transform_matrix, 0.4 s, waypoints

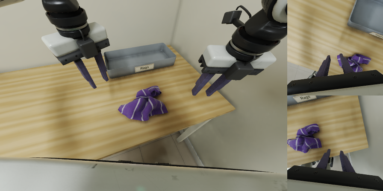R 381 -197 162, 14 -1 -99, -2 -100 0, 40. L 396 181 182, 6 6 -100, 76 -65 1, 40. Base. Head 3 53. Camera 144 4 435, 60 3 -80, 5 -100 0
right matrix: 0.990 -0.016 0.137 0.381 -0.015 -1.000 -0.006 -0.197 0.137 0.004 -0.991 0.162; gripper: 0.040
left matrix: 0.646 0.761 0.059 0.396 0.758 -0.649 0.060 0.181 0.084 0.006 -0.996 0.182; gripper: 0.040
base: 0.000 0.000 0.000
head: 0.052 0.921

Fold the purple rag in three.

right matrix: 0.990 -0.016 0.140 0.380 -0.015 -1.000 -0.004 -0.197 0.140 0.002 -0.990 0.161
left matrix: 0.647 0.761 0.058 0.396 0.758 -0.649 0.062 0.181 0.085 0.004 -0.996 0.183
base: 0.008 0.001 0.158
head: 0.053 0.919
